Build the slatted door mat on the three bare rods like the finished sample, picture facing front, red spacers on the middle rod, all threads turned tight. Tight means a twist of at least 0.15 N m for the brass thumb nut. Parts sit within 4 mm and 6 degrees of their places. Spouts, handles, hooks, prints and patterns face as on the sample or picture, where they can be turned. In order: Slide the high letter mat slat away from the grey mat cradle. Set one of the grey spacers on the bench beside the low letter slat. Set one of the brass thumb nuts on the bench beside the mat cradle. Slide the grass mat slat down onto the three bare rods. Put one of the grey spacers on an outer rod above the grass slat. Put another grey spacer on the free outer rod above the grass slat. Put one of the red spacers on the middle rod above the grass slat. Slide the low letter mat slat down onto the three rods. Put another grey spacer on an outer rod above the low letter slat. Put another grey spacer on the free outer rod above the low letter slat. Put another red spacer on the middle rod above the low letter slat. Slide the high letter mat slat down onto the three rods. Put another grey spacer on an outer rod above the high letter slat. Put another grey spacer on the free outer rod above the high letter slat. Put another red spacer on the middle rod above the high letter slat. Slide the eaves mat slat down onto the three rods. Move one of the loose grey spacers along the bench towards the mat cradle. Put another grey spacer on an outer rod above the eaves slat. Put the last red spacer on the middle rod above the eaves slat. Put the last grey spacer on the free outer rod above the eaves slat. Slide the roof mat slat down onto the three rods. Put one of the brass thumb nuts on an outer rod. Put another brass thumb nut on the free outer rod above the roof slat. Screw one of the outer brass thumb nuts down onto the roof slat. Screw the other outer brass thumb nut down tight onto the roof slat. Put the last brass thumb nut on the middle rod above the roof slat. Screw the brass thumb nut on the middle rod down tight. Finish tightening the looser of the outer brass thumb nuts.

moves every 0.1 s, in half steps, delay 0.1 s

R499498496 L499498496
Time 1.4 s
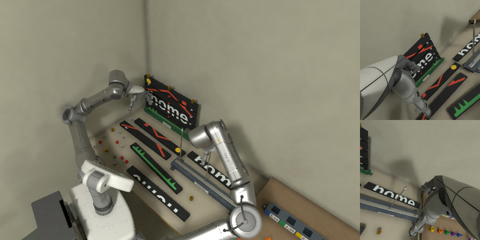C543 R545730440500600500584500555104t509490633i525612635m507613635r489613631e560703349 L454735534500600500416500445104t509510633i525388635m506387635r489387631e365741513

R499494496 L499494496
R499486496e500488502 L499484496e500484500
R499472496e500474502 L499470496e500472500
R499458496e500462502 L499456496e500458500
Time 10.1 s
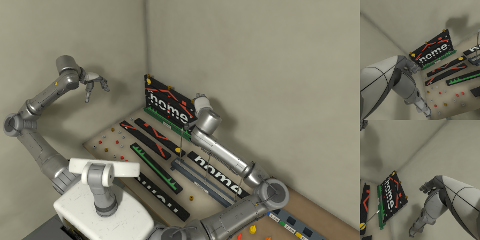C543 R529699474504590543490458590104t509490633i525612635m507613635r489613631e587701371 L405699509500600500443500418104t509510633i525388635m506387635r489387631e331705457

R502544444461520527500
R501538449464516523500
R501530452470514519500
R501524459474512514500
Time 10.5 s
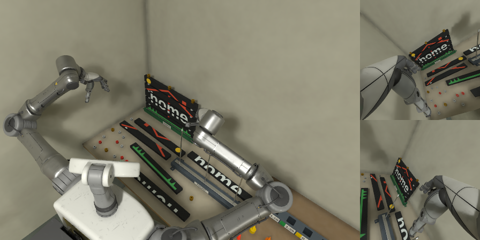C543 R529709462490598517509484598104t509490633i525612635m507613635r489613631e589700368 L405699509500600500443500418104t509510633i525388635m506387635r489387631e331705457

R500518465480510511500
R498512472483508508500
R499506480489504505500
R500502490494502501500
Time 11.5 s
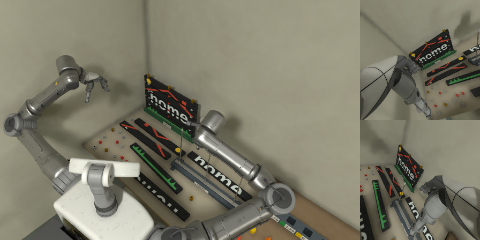C543 R529713455483598503517500599104t509490633i525612635m507613635r489613631e589698367 L405699509500600500443500418104t509510633i525388635m506387635r489387631e331705457

R501496496
R501496494
hold
hold
hold
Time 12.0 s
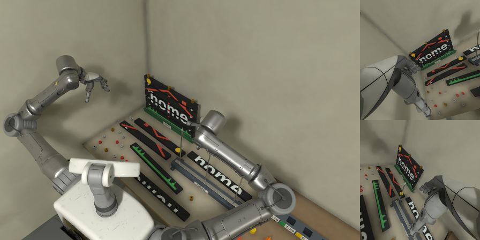C543 R529713454483598503517500599104t509490633i525612635m507613635r489613631e589698367 L405699509500600500443500418104t509510633i525388635m506387635r489387631e331705457

Rm500499500
Ri498500500m499487501r500493501
Ri495500500m498454486r499465497
Ri493500500m499443464r500435471
Ri494500499m501454451r500443448
Rm501479464r503470447
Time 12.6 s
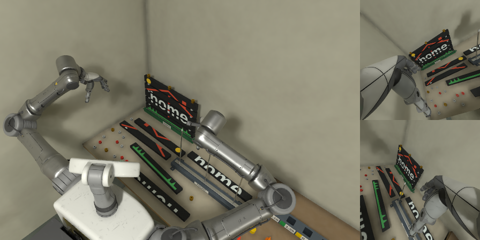C543 R529713454483598503517500599079t509490633i519612635m505559610r487559616e589698367 L405699509500600500443500418104t509510633i525388635m506387635r489387631e331705457

Rm501494483r501494469
hold
Rm501500495r500500496
Lm500501500
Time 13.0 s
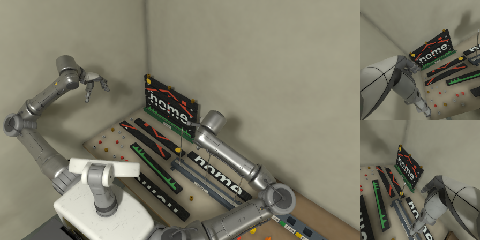C543 R529713454483598503517500599072t509490633i517608636m506547584r489543573e589698367 L405699509500600500443500418104t509510633i525388635m506387635r489387631e331705457

Rm500500497r500500499 Li498500500m499513501r500507501
Li495500500m499546486r499535497
Li493500500m499557464r500565471
Li494500500m501546451r500557448
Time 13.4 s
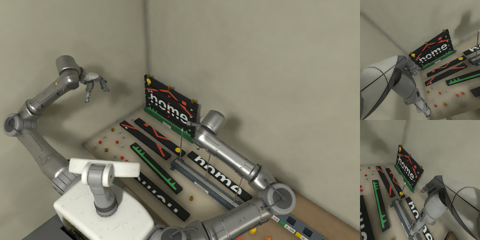C543 R529713454483598503517500599072t509490633i517608636m507547580r489543571e589698367 L405699509500600500443500418084t509510633i520388635m506433621r486426626e331705457

Lm501520464r503530447
Lm501506481r501506469
Lm501501492
Lr500500496
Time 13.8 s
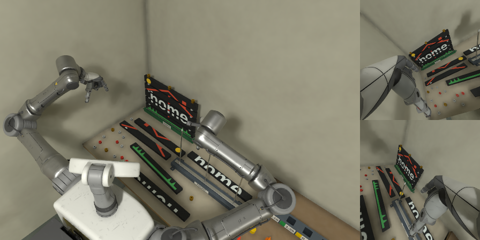C543 R529713454483598503517500599072t509490633i517608636m507547580r489543571e589698367 L405699509500600500443500418074t509510633i517388634m506453584r489457574e331705457

Lm500500498
Lr500500499
hold
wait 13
R521502493502496500500t500504501i499501500 L501518506500496500500t500496500i499506501
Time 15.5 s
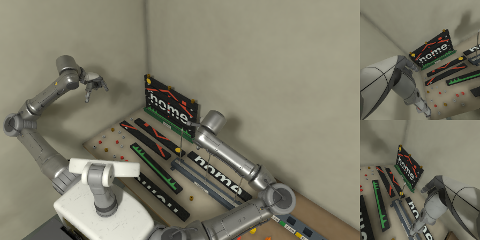C543 R529713454483598503517500599072t509490633i517608636m507547580r489543571e589698367 L405699509500600500443500418074t509510633i517388634m507453581r489457571e331705457

R544508488502494500500t501507501i499498500 L504542516500490500500t501493501i499510501
R572514483504490501500t502510501i500494500 L507568529500486500500t502491501i500512501
R592516479504486501500t502510500i500491500 L507584537500482500500t501490500i500511500
R603518476506484499500t501509500i500490500 L506598544502478500500t502489500i500510497
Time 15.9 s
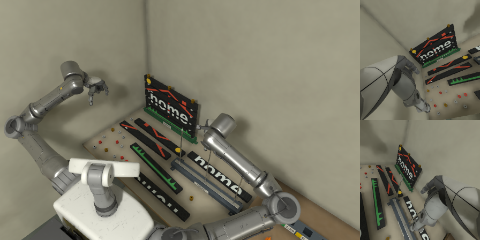C543 R542715452483598504510498599058t510501634i516601636m507547580r489543571e593703356 L406712515500600499451499413057t510500634i516401635m507453581r489457571e330712457

R605520476506484499500t502509500i500490500 L504600546502478502500t502490497i500510494
R605520476506484499500t502510500i500490500 L504602546502478502500t502490494i500510491
R605520476506486501500t502510500i500490500 L504602546502478500500t502491491i500509491
R605522476504486501500t502509500i500490500 L507606548502476500500t502491491i500509494
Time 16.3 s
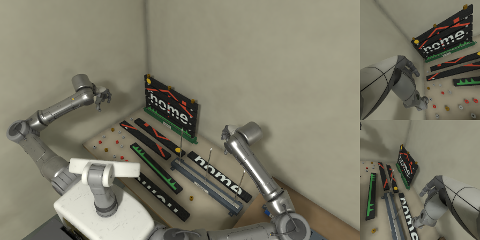C543 R567720447482598506497493600037t513514634i516587636m507547580r489543571e597708341 L407736527500600499467499406034t513485627i516417625m507453581r489457571e330719457

R603524476504484499500t502509500i500490500 L507604548502476500500t502490494i501510498
R588534480506484499500t501508500i500490500 L507604548502478500500t502491497i501509500
R570550484506484499500t501508500i500489500 L505604548502478500500t501493499i501505500
R543572490506484499500t501508500i500489500 L505604548502478500500i501503500
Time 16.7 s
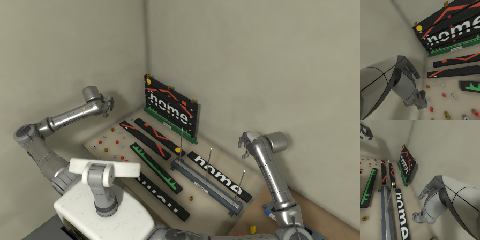C543 R583727444481598508487490599023t514522634i516576636m507547580r489543571e597713334 L409755536500600499481499402020t515476622i517426624m507453580r489457571e334729460

R521592493506484499500t501509500 L505602550502476502500t500496500i500501500
R505604495504484499500t501510500i500493499 L505604550502476502500t499503500i500503499
R501606496504484499500t500501500 L507602548502478500500t499500499i500505498m500500497r500500498
R499608496506484499500t500504499i501491498m500500498r500500498 L505604548502478500500t500499500i500500499m500501500r500500501
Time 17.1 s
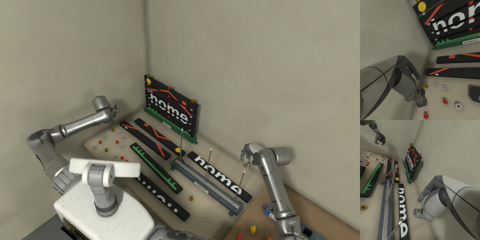C543 R586748443481598509475487596009t516532634i517566635m507547580r489543571e596725331 L410777547500600499497499400018t515475622i518429623m507453580r489457571e342743463

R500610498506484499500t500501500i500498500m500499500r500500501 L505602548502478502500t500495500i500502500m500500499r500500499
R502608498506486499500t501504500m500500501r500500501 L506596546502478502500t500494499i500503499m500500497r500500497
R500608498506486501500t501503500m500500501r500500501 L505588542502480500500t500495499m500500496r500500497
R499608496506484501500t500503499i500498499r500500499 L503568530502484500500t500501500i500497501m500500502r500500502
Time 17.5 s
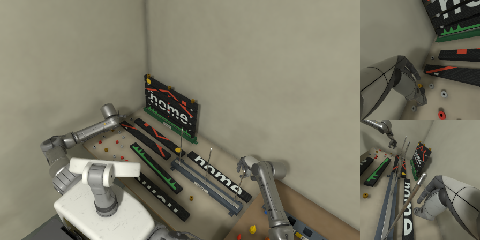C543 R586774444480597511463482591004t516535634i517564635m507547580r489543572e594737330 L411800558500600499514499401010t517469621i518432622m507453576r489457568e354756466

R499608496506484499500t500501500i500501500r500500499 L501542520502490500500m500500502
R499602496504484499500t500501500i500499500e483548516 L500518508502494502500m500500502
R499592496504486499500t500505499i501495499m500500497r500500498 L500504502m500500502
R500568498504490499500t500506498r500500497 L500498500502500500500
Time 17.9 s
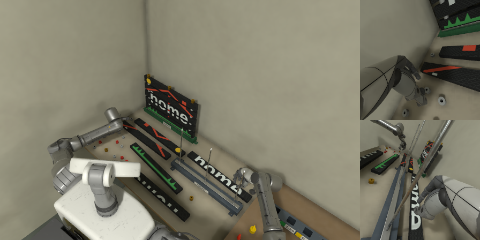C543 R586793443479597512454480587001t516537634i517562635m507547580r489543570e590748332 L411804559500600499517499402015t516472622i518427624m507453579r489457571e357759466

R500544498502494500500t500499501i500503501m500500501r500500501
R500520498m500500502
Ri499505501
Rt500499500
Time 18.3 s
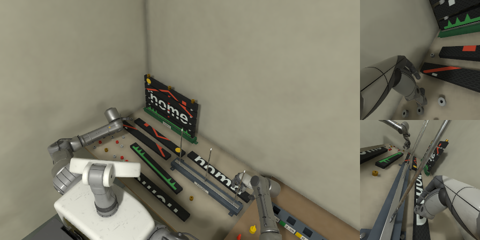C543 R586799443479597512452479585003t516536635i517564636m507547580r489543571e589751333 L412804560500600500517500401015t516472622i518427624m507453580r489457572e357759466

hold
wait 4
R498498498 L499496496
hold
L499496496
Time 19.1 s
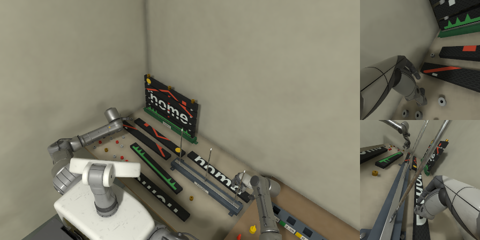C543 R585799443479597512452479585003t516536634i517564635m507547580r489543571e589751333 L411804560500600500517500401015t516472622i518427624m507453580r489457572e357759466

hold
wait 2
R500508498 L485496481500508500500
R500518498 L471496462500518500500
R497528497502500500500 L456498442500528500500e423474458
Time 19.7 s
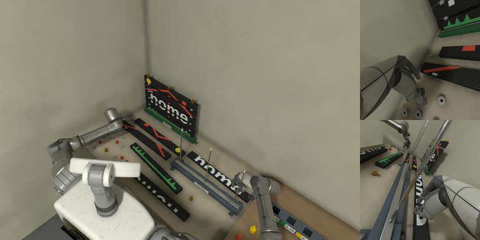C543 R586801444479597512452479585003t516536634i517564635m507547580r489543571e589752333 L410804557500600500513500401015t516472622i518427624m507453580r489457572e352758463

R497536495 L450498435500532500500e415464452
R497540495 L456498444500526500500
R497538497 L471496462500518498500
R500530498 L485498481498510498500
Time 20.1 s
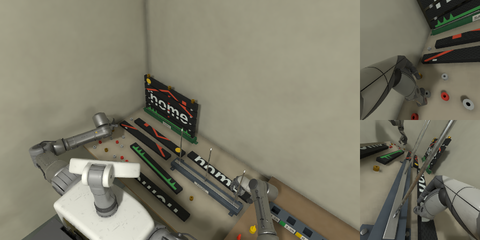C543 R585808443479597512452479585003t516536634i517564635m507547580r489543571e587756333 L401804546500600501494501400015t516472622i518427624m507453580r489457572e337752454

R500522500
R500512500
R500506498
R502502500
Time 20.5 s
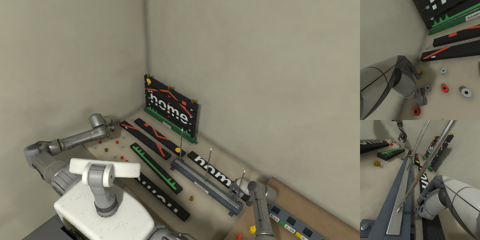C543 R585813443479597512452479585003t516536634i517564635m507547580r489543571e586758334 L400804545500600500491500400015t516472622i518427624m507453580r489457572e336751454

R505500503
R510500508
R515500513 L502498498
R519500518
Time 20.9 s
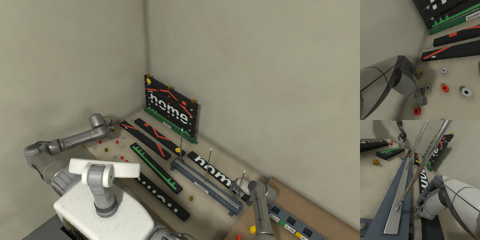C543 R586813445479597512452479585002t516537634i517564635m507547580r489543571e586758337 L399804545500600500491500400015t516472622i518427624m507453580r489457572e336751454

R521500520t500499501
R523500521
R523500521
R521500522t499498501
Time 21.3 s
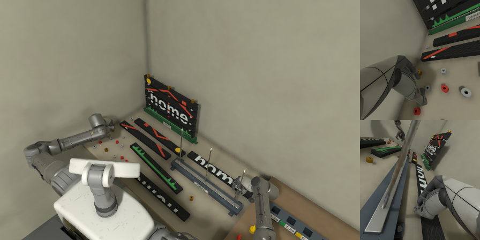C543 R591813449479597512452479585001t516538634i517564635m507547580r489543571e585757344 L400804545500600500491500400015t516472622i518427624m507453580r489457572e336751454

R521500522t499497501i499501501
R521500522
R524500523t499497500
R522500524
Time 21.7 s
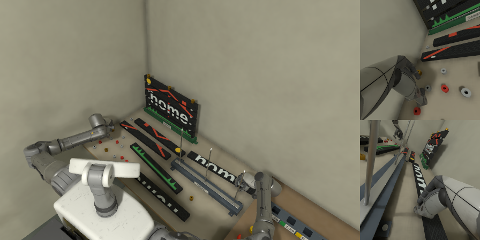C543 R595813454478597512452479585002t516537635i517565636m507547580r489543571e584756352 L400804545500600500491500400015t516472622i518427624m507453580r489457572e336751454

R519500522500500498500i500501499
R520500524t500497500i500500499
R521500522
R522500524i500501500
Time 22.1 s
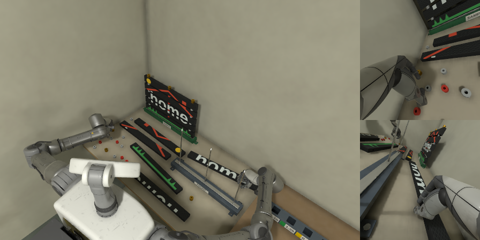C543 R600813460479597512452479585003t516536634i517564635m507547580r489543571e582754361 L400804545500600500491500400015t516472622i518427624m507453580r489457572e336751454

R522500524
R519500522
R517500519
R511500514
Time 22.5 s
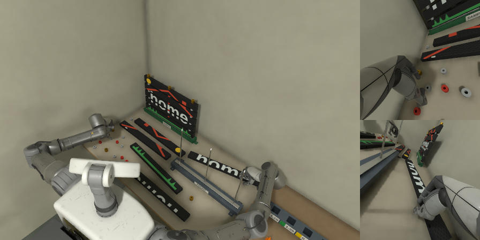C543 R604813465479597512452479585004t516536634i517564635m507547580r489543571e578749373 L400804545500600500491500400015t516472622i518427624m507453580r489457572e336751453

R506500509
hold
Ri499501501
Rt500499501
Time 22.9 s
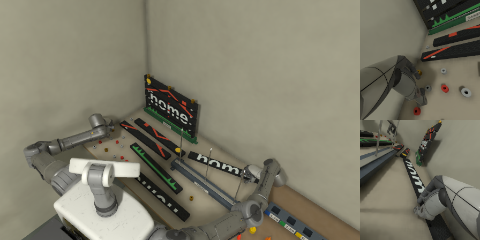C543 R606813467479597512452479585004t516536634i517565636m507547580r489543571e576747378 L400804545500600500491500400015t516472622i518427624m507453580r489457572e336751453

hold
R499500496
hold
hold
R496496493 L500508498
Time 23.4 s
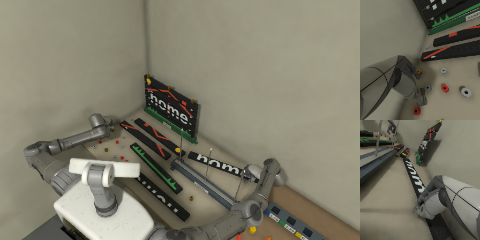C543 R606813467479597512452479585003t516537634i517565636m507547580r489543571e576746378 L399804545500600500491500400015t516472622i518427624m507453580r489457572e336751453

R493492487 L500518498
R490480484 L502530498
R489466480t500501500e524502453 L502536498502500500500
R493452477e526492453 L500540498
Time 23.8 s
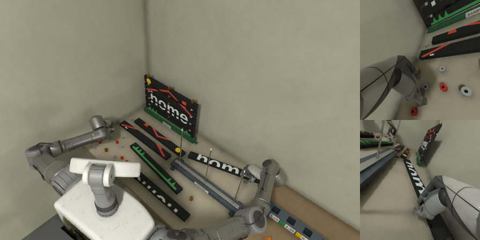C543 R604808464480597512452480585004t516536635i517565636m507547580r489543571e581749369 L400811545500600500491500400015t516472622i518427624m507453580r489457572e337754453

R498444474e525486457 L500538498
R511442460 L500532498
R526446443 L500524498t500499501i500502500
R536452426 L500512498t501496500i500505500
